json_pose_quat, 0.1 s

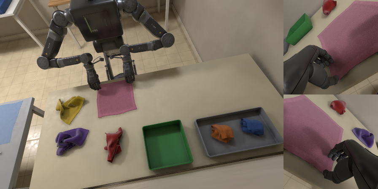R 318 -122 29, 5 1 -100, 100 6 5, 35, tips 15 22 124, 21 72 125, 4 72 125, -13 73 121, -28 74 109. L 311 110 29, 6 0 -100, -100 4 -6, 35, tips 15 -22 124, 21 -72 125, 4 -72 125, -13 -73 121, -27 -75 109. Base. Camera 976 201 910, -50 -1 -87, 16 98 -10
{"right": {"position": [0.318, -0.122, 0.029], "rotation": [0.017, 0.685, 0.728, 0.020], "gripper": 0.035, "thumb": [0.015, 0.022, 0.124], "index": [0.021, 0.072, 0.125], "middle": [0.004, 0.072, 0.125], "ring": [-0.013, 0.073, 0.121], "little": [-0.028, 0.074, 0.109]}, "left": {"position": [0.311, 0.110, 0.029], "rotation": [0.019, -0.691, 0.722, -0.021], "gripper": 0.035, "thumb": [0.015, -0.022, 0.124], "index": [0.021, -0.072, 0.125], "middle": [0.004, -0.072, 0.125], "ring": [-0.013, -0.073, 0.121], "little": [-0.027, -0.075, 0.109]}, "base": [0.000, 0.000, 0.000]}

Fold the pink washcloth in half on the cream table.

{"right": {"position": [0.318, -0.122, 0.025]}, "left": {"position": [0.312, 0.109, 0.026], "ring": [-0.013, -0.072, 0.121], "little": [-0.027, -0.074, 0.109]}}
